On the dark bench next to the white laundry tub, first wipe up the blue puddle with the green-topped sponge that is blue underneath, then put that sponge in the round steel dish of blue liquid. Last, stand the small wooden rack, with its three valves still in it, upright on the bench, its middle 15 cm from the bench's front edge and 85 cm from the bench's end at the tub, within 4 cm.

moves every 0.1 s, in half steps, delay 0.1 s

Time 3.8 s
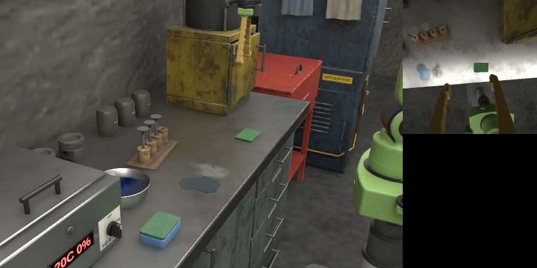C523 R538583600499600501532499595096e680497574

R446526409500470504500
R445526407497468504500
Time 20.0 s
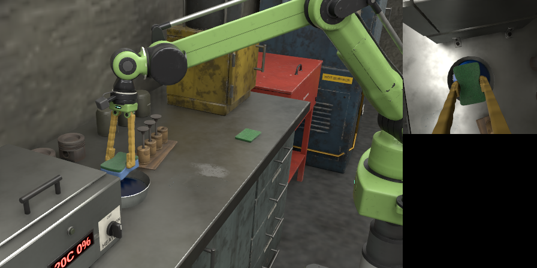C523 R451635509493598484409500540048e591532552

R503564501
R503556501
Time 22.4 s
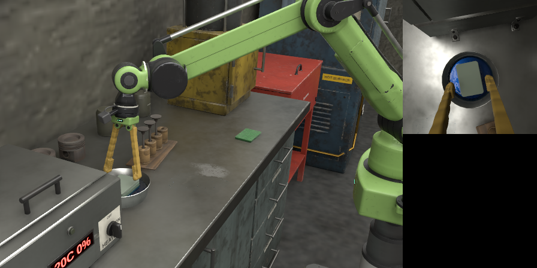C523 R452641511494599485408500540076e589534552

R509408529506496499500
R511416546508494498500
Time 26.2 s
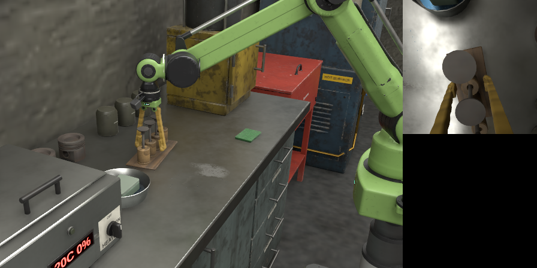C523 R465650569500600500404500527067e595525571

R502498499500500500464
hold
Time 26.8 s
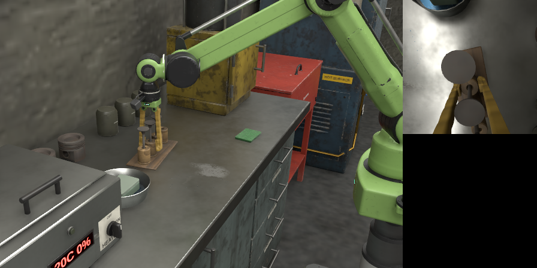C523 R465650569500600499404500527039e595525572

R502490499
R502478499
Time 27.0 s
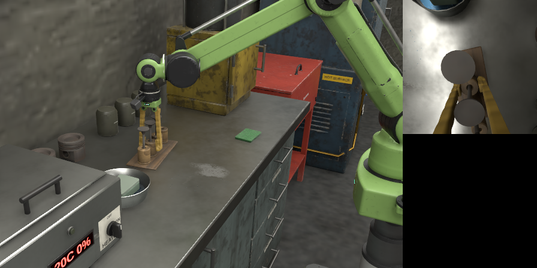C523 R465650569500600499404500527039e595525572

R507460496
R515448490
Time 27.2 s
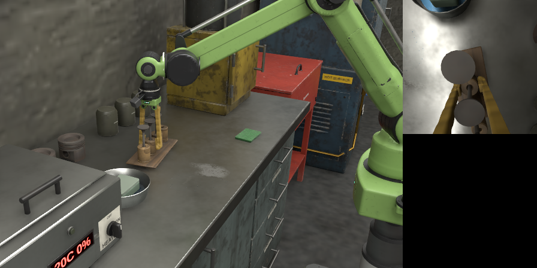C523 R465648569500600499404500527039e595525572

R532452474
R553468459
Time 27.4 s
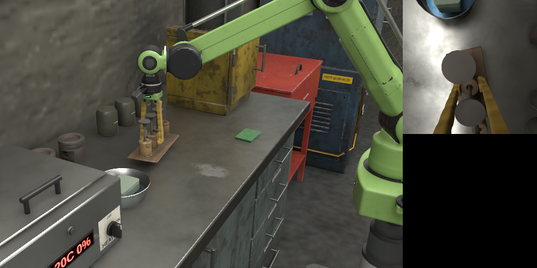C523 R467642567500600499404500528039e598523571

R569484446
R578492442502500499500
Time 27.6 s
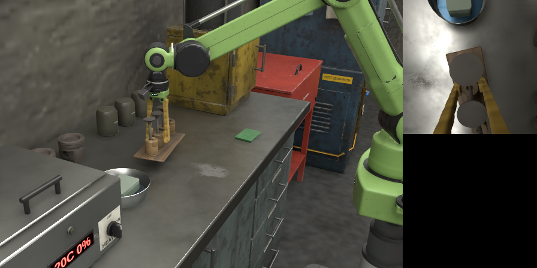C523 R471640564500600499404500527039e603519570

R580494438
R582494437
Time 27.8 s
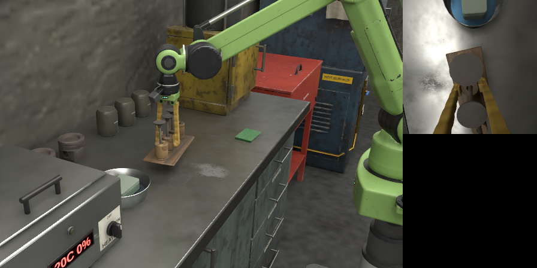C523 R481640556500600500404500528039e609515568

R581494440
R578496442
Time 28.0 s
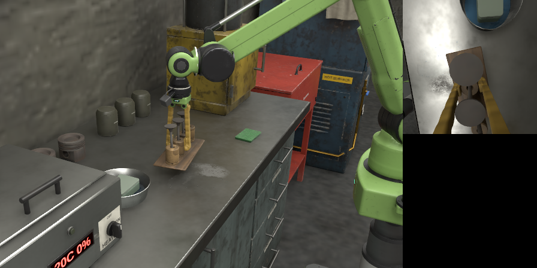C523 R490640549500600500404500527039e615512566

R565506451
R547524464
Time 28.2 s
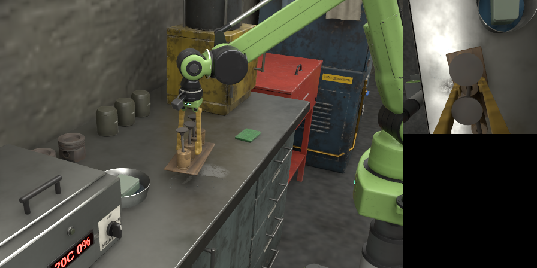C523 R498640543500600500404499527039e621509565

R527534479
R513534491
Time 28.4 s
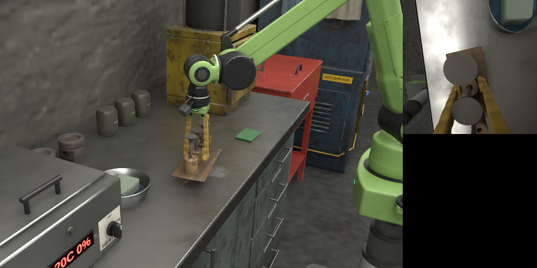C523 R502643540500600500404500527039e623508563

R505526497
R502516499
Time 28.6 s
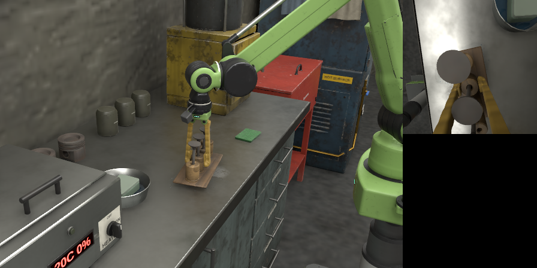C523 R503648539500600500404500527039e621509563

R502506499
hold
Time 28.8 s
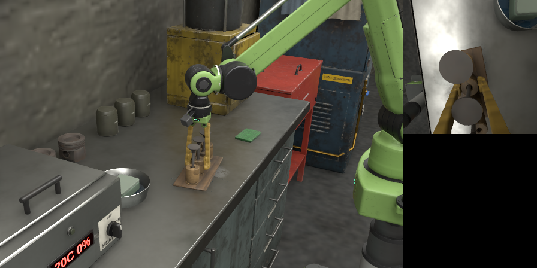C523 R503650539500600500404500527039e620510562

hold
hold
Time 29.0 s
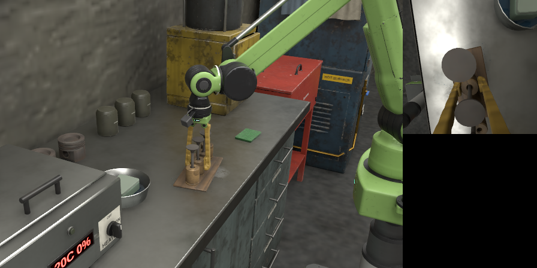C523 R503650539500600500404500527039e620510562

hold
hold
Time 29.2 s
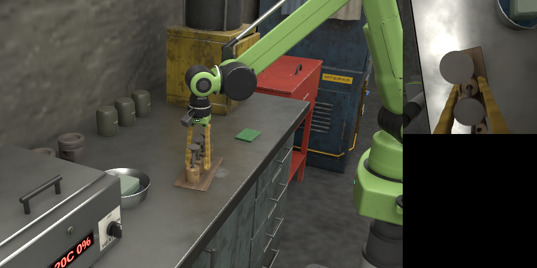C523 R503650539500600500404500527039e620510562

R502496499500500500529
R502500499
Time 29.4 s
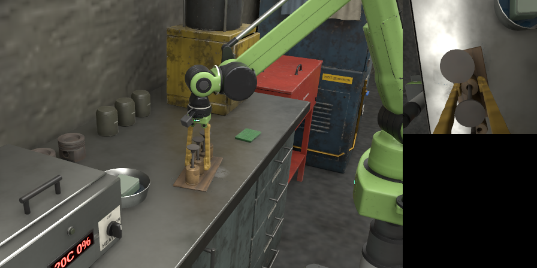C523 R503650539500600500404500527039e620510562

hold
hold
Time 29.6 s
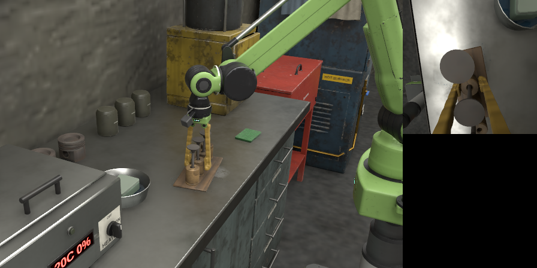C523 R503650539500600500404500527043e620510562

hold
hold
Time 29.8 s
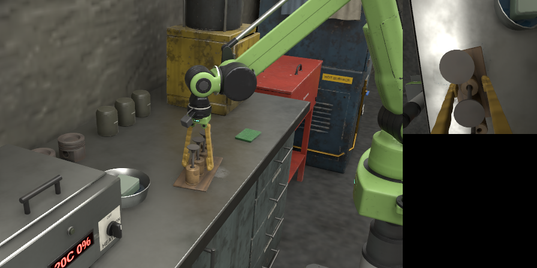C523 R503650539500600500404500527064e620510562

hold
R502484499
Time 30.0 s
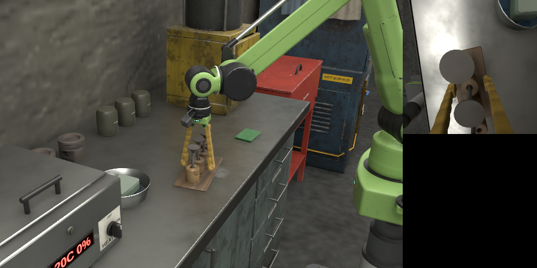C523 R503650539500600500404500527068e620510562

R502466499
R502442499
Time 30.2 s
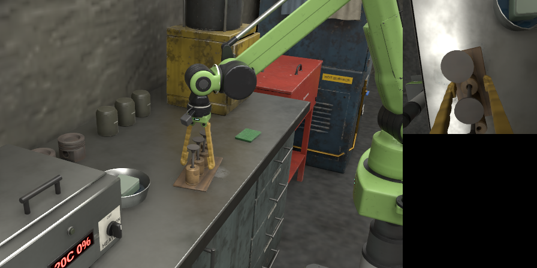C523 R503648539500600500404500527068e620510562

R502420499
R504404498
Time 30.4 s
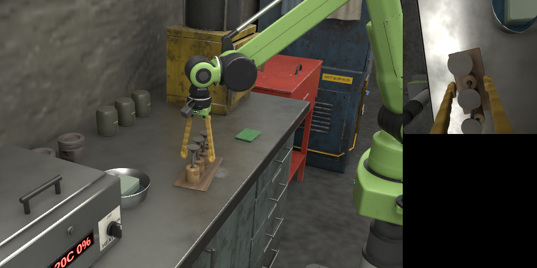C523 R503641539500600500404500527068e623508563

R502400499
R501400497
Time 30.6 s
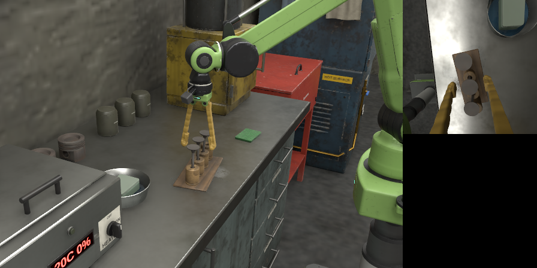C523 R503634539500600500404500527068e628506564

R502400499
R502412499
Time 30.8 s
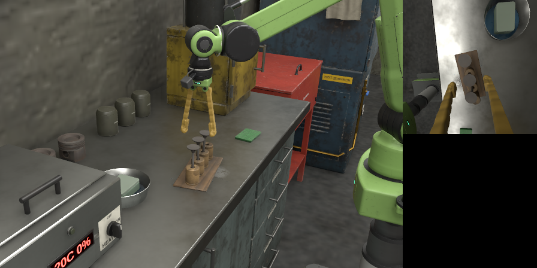C523 R503620539500600500404500527068e633504565

R502432499
R502458499
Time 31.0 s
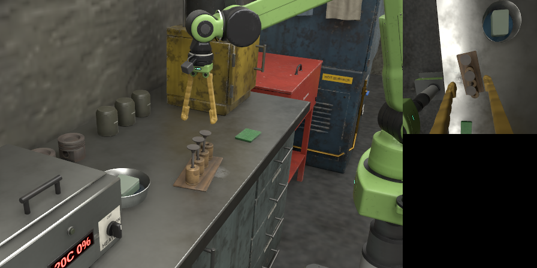C523 R503611539500600500404500527068e637503566

R504482498
hold
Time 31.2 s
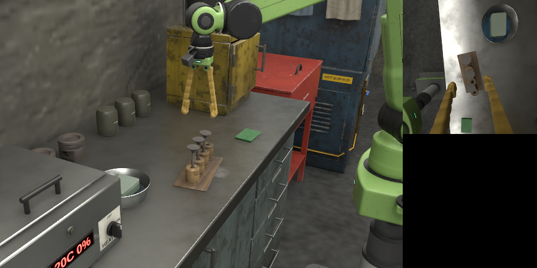C523 R503608539500600500404500527068e638502567

R501498497
hold
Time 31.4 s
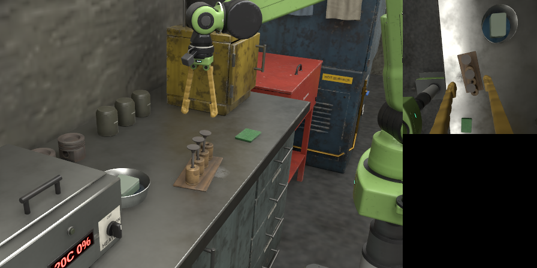C523 R503608539500600500404500527068e639502567

hold
hold
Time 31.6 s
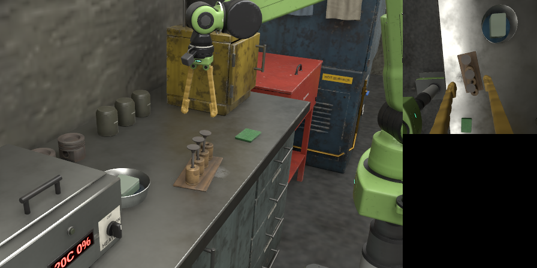C523 R503608539500600500404500527068e638502567

hold
hold
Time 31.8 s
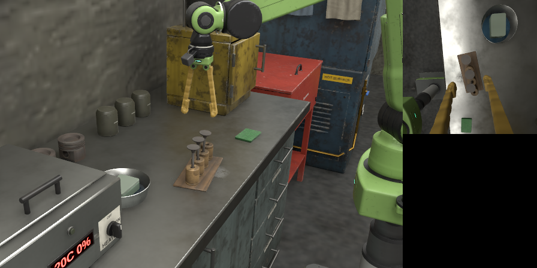C523 R503608539500600500404500527068e638502567

hold
hold
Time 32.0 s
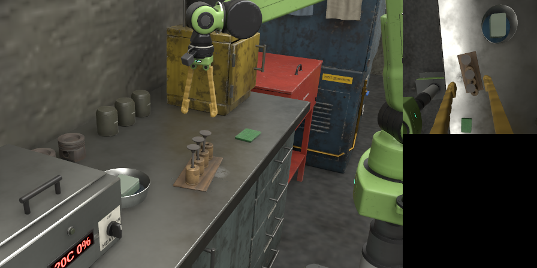C523 R503608539500600500404500527068e638502567

hold
hold
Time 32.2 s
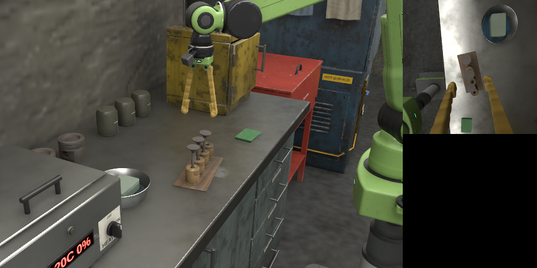C523 R503608539500600500404500527068e638502567

hold
hold
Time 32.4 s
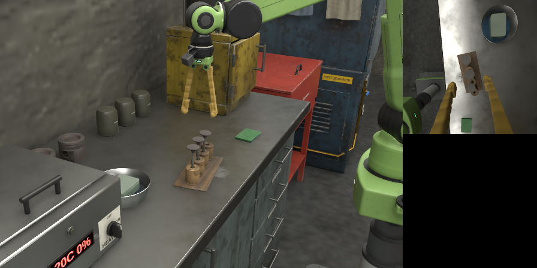C523 R503608539500600500404500527068e638502567

hold
hold
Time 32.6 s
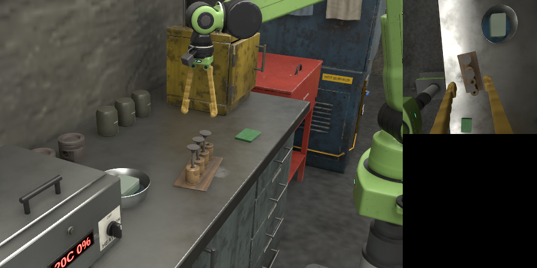C523 R503608539500600500404500527068e638502567

hold
hold
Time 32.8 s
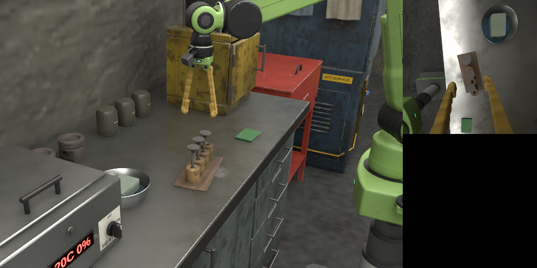C523 R503608539500600500404500527068e638502567

done
